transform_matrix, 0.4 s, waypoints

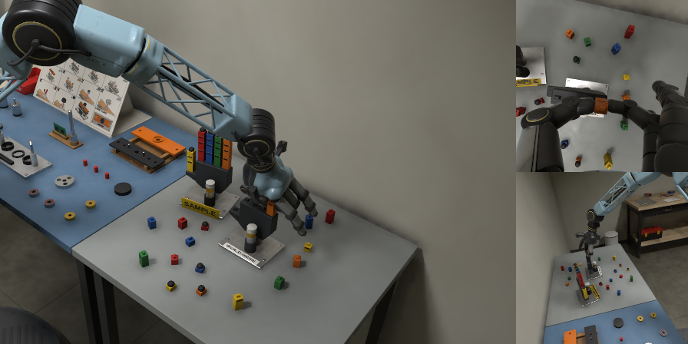R 842 -176 144, 30 19 -94, 65 -76 5, 15, tips 0 -22 156, 30 94 176, 0 16 159, -30 94 176. Base. Camera 399 -1164 1022, 30 76 -58, 94 -32 7
matrix: 0.703 0.645 0.300 0.842 0.619 -0.762 0.189 -0.176 0.350 0.053 -0.935 0.144; gripper: 0.015; thumb: 0.000 -0.022 0.156; index: 0.030 0.094 0.176; middle: 0.000 0.016 0.159; ring: -0.030 0.094 0.176
base: 0.000 0.000 0.000

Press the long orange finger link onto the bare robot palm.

matrix: 0.704 0.647 0.294 0.842 0.620 -0.761 0.190 -0.176 0.347 0.049 -0.937 0.148; gripper: 0.000; thumb: 0.000 -0.008 0.150; middle: 0.000 -0.006 0.146
